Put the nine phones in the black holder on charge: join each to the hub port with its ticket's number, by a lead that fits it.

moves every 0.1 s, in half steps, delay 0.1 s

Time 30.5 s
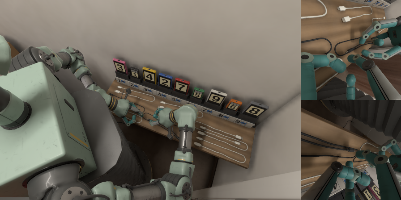C561 R495715341442578523428437529026t500528603i518510647m487503644e513670259 L477713346578562491561421492010t500500646i516491609m483490608e389669407

Rm499502501
Rm497505503
Rm496506503
Rm496505502
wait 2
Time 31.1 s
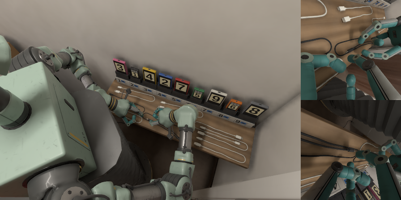C561 R495715341442578523428437529030t500529603i518510647m482510647e513670259 L477713346578562491561421492010t500500646i516491609m483490608e389669407

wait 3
R502500495501502502500 L503502496
R505506493 L507506497500502500500
R512514488501506502500 L515514495500504500500
R517520485502508499500 L520520495500506500500
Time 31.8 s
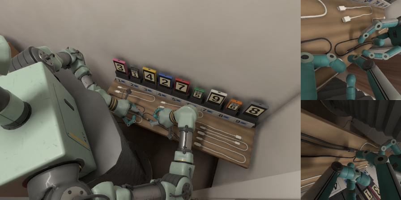C561 R496715341441577524429437530031t500529603i518510647m482510647e513671258 L478713346578562490561421492010t500500646i516491609m483490608e390669407

R517524485502508499500 L524524495500508500500
R515524486502506499500 L522526496500508500500
R507520492500504500500 L516522497
R500514496 L508518498
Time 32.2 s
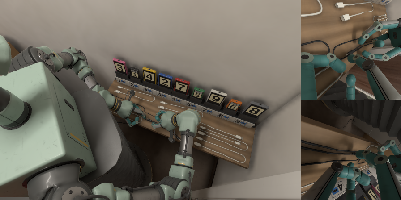C561 R499719339442577527430436532031t500528603i518510647m482510647e512672255 L482718346578562487561421490010t500500646i516491609m483490608e393670407

R494508501 L499514498
R488504503 L496510500
R485502505 L493508499
R481500507 L494506501
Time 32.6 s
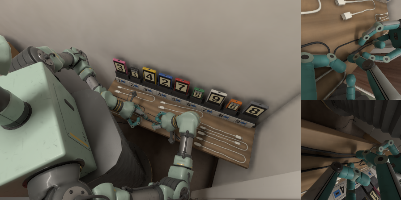C561 R498721339442577527430436533031t500529603i518510647m482510647e511673256 L482720346577562486561421490010t500500646i516491609m483490608e393670407

R481498507 L496504500
R481496507 L497502499
R485496505 L497500499
hold
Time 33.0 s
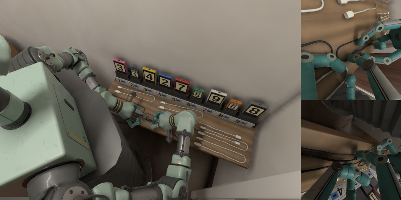C561 R495721341443577527430437533031t500529603i518510647m482510647e510674257 L481721346577562486561421490009t500500646i516491609m483490608e392670407

R494498501
hold
hold
Lt500499500
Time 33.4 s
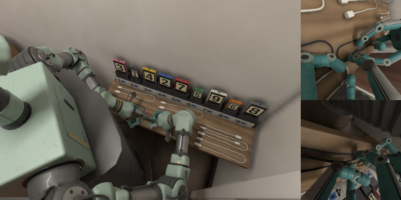C561 R494721341443577527430437533031t500528603i518510647m482510647e510674257 L481721346577562486561421490010t500500647i516491609m483490608e392670407

hold
hold
hold
hold
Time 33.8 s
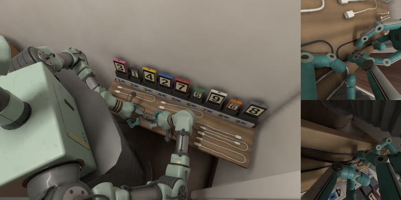C561 R494721341443577527430437533031t500529603i518510647m482510647e510674257 L481721346577562486561421490009t500500647i516491609m483490608e392670407

Ri494497501m506497501
Ri488493494m512493494
Ri488493494m512493494
Ri488493493m512493493
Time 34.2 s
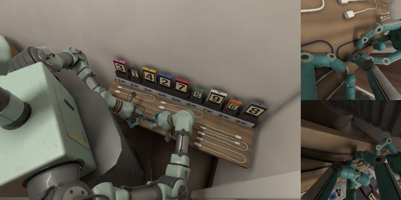C561 R494721341443577527430437533019t500528603i510506644m490506644e510674257 L481721346577562486561421490009t500500647i516491609m483490608e392670407

Ri489493492m512494492
Ri488495492m512495492
Ri489497493m511498493
Rt500499497i489499494m511500494
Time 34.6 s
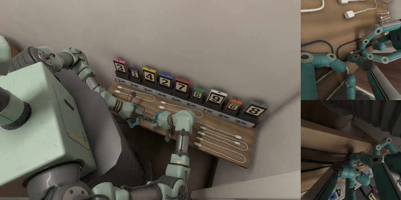C561 R494721341443577527430437533013t500528603i508501641m492500641e510674257 L481721346577562486561421490009t500500647i516491609m483490608e392670407

Rt500499498m510500495
Rt500499498
Rt500500499i490499495
hold
